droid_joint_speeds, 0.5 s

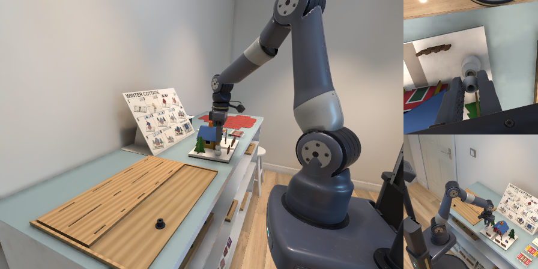R joints 38 27 95 0 58 -40, 378 -252 96, 0 0 -100, -3 100 0, 20. Torso joints 490. Base. Camera 244 523 356, 25 -92 -30, -96 -27 3

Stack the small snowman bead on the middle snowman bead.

[0.00, 0.06, 0.04, 0.00, -0.10, 0.00, 1.00, 0.000, 0.000, 0.000, 0.000]
